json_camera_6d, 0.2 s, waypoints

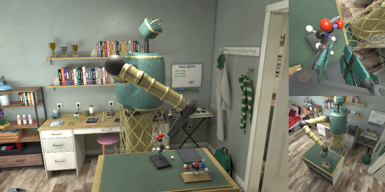R 179 236 1270, -34 74 58, 41 -44 80, 29. Camera 769, -1 -97 -25
{"arm": {"position": [0.179, 0.236, 1.270], "rotation": [-0.846, -0.510, 0.154, 0.410, -0.439, 0.800], "gripper": 0.029}}

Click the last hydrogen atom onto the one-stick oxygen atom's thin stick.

{"arm": {"position": [0.190, 0.249, 1.285], "rotation": [-0.911, -0.406, 0.071, 0.271, -0.461, 0.845], "gripper": 0.029}}
